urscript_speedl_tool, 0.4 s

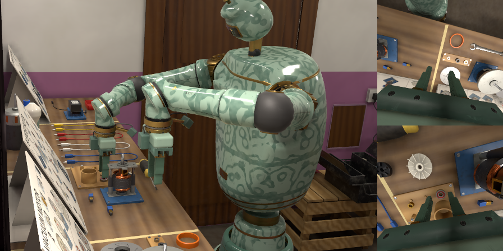R -224 641 1527, -1 100 0, 33 0 -95, 39. L -48 511 1209, 0 100 0, 34 0 -94, 41. Base. Camera 682, 2 30 96, 100 -7 0

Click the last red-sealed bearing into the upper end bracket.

speedl(in_tool([0.002, 0.002, 0.009, 0.00, 0.00, 0.00]), a=5) # right
rq_move(165) # right
speedl(in_tool([0.000, 0.000, 0.000, 0.00, 0.00, 0.00]), a=5) # left
rq_move(161) # left
set_base([0.000, 0.000, 0.000])
